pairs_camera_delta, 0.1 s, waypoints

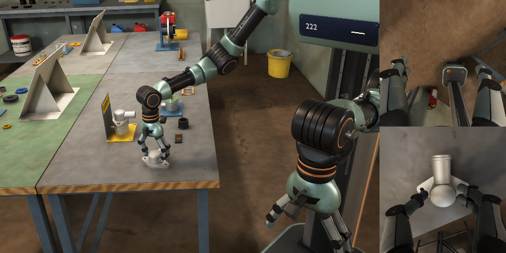R -133 107 1338, 4 89 46, 87 20 -45, 57, tips 0 -37 146, 12 36 147, -12 36 147. L 209 206 643, 4 89 46, -70 -31 65, 126, tips 0 75 145, 12 -74 147, -12 -74 147. Base. Camera 745, -4 -89 -46

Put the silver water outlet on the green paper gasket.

R: position x=+0 y=+0 z=+0 grip=-15 thumb thumb_x=+0 thumb_y=+9 thumb_z=+0 index index_x=+0 index_y=-7 index_z=+0 middle middle_x=+0 middle_y=-7 middle_z=+0 | L: position x=+0 y=+0 z=+0 rotation rx=+0.0 ry=+0.0 rz=+0.1 | base forward=+0 left=+0 turn_left=+0.0
